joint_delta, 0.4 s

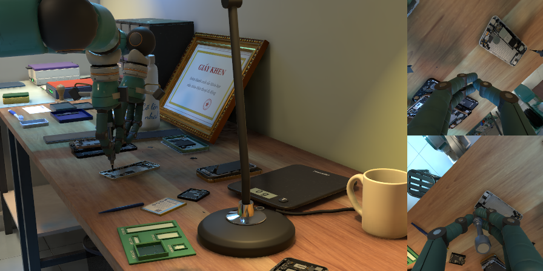R joints 110 58 -82 104 93 -81 16, 502 -124 74, 0 0 -100, 60 80 0, 3, tips 0 -10 145, 12 9 146, -12 12 146. L joints 108 27 -70 47 -81 95 -95, 581 20 56, -28 -12 -95, -70 -65 29, 0, tips 0 4 144, 12 -4 146, -12 -5 146. Torso joints 382. Base. Camera 172 -1256 391, 43 87 -25, 90 -45 -2

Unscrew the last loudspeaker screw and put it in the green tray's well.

R499498501498500499542497t500513493i500493497m500485493 Lt500499500i500501499m500501500 B500500500
